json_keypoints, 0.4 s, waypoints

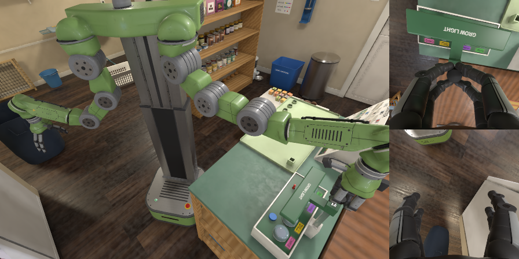R 189 -583 145, 0 0 -100, 100 -10 0, 126, tips 18 -74 147, 18 74 147, -18 74 147, -18 -74 147. L 361 738 290, 0 1 -100, -91 42 1, 1, tips 19 9 146, 18 -8 146, -18 -7 146, -18 8 146. Base. Camera 701 412 853, -69 -21 -69, -22 97 -8
{"right": {"points": [188.9, -583.0, 264.7, 116.4, -575.6, 144.5, 261.8, -590.1, 144.8], "thumb": [18.4, -73.8, 146.7], "index": [18.4, 73.7, 146.7], "middle": [-18.4, 73.7, 146.7], "ring": [-18.4, -73.7, 146.7]}, "left": {"points": [361.7, 737.8, 409.7, 351.6, 742.9, 289.8, 370.8, 734.1, 289.6], "thumb": [18.6, 9.2, 145.8], "index": [18.4, -7.9, 145.9], "middle": [-18.4, -7.4, 145.8], "ring": [-18.4, 7.8, 145.6]}, "base": [0.0, 0.0, 0.000]}

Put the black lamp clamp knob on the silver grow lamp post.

{"right": {"middle": [-18.4, 73.6, 146.7], "ring": [-18.4, -73.6, 146.7]}, "left": {"points": [361.2, 737.9, 407.4, 351.7, 742.7, 287.4, 369.8, 734.4, 287.3], "thumb": [18.6, 7.2, 144.8], "index": [18.4, -4.8, 144.6], "middle": [-18.4, -5.4, 144.5], "ring": [-18.4, 4.9, 144.6]}}
